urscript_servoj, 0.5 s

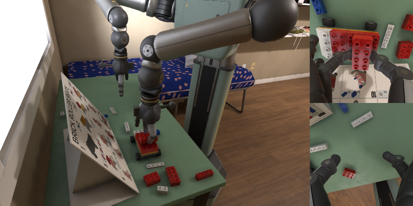R joints 112 53 -124 134 -69 -2 -58, 383 -251 135, 1 -1 -100, -71 -71 0, 75, tips 0 -47 145, 23 98 134, 0 46 146, -23 102 129. L joints 96 13 -112 89 -68 7 43, 524 36 91, -2 -2 -100, 55 84 -2, 24, tips 0 22 144, 23 -78 145, 0 -20 145, -23 -78 145. Torso joints 683. Base. Camera 927 355 530, -70 -51 -50, -62 79 5
servoj([1.9582, 0.9199, -2.1727, 2.3333, -1.2085, -0.0391, -1.0148]) # right
rq_move(103) # right
set_thumb([0.000, -0.047, 0.145]) # right
set_index([0.023, 0.098, 0.134]) # right
set_middle([0.000, 0.046, 0.146]) # right
set_ring([-0.023, 0.102, 0.129]) # right
servoj([1.6670, 0.2252, -1.9567, 1.5573, -1.1952, 0.1152, 0.7521]) # left
rq_move(206) # left
set_thumb([0.000, 0.022, 0.144]) # left
set_index([0.023, -0.078, 0.145]) # left
set_middle([0.000, -0.020, 0.145]) # left
set_ring([-0.023, -0.078, 0.145]) # left
set_torso([0.683])
set_base([0.000, 0.000, 0.0000])

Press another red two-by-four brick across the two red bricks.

rq_move(102) # right
set_thumb([0.000, -0.048, 0.145]) # right
set_index([0.023, 0.102, 0.129]) # right
servoj([1.6533, 0.2273, -1.9599, 1.5383, -1.1780, 0.1147, 0.7337]) # left
rq_move(235) # left
set_thumb([0.000, -0.008, 0.128]) # left
set_middle([0.000, 0.024, 0.118]) # left
set_base([0.000, 0.000, 0.0001])
